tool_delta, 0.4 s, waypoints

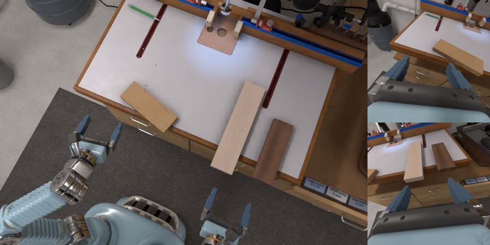R 115 901 2, 36 47 81, 91 0 -41, 94. L -263 901 230, 21 47 86, 97 0 -23, 94. Camera 1952, -2 97 25, 100 2 0

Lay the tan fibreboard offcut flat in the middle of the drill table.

R523501488500500500500 L524500488500500500500
